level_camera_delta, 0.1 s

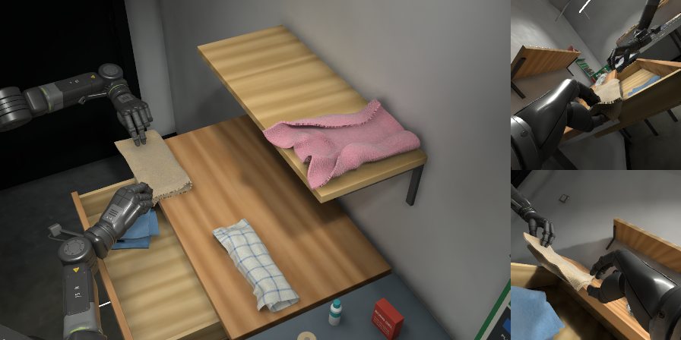R -270 954 925, 41 60 69, 31 -80 51, 20, tips 15 30 124, 24 64 125, 6 64 125, -10 40 66, -22 39 60. L -323 977 1179, 36 75 -56, -40 67 63, 13, tips 15 -31 125, 24 -59 126, 7 -59 126, -10 -40 66, -21 -39 60. Base. Camera 1771, 0 68 73, 100 1 0

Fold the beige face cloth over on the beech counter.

R500500500500500500501t500500500i500500500m500500500r500500499l500500500 L500498500500500500487t500493500i500506500m500507499r500500500l500500500
